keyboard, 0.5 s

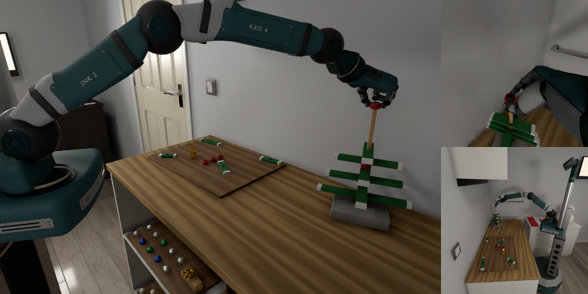R 401 167 729, 32 77 56, 87 0 -50, 11, tips 17 28 124, 16 63 126, 6 45 63. Base. Camera 1322, -1 35 94, 100 4 0

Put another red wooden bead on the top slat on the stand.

> f45 x11 thumb -2 0 -1
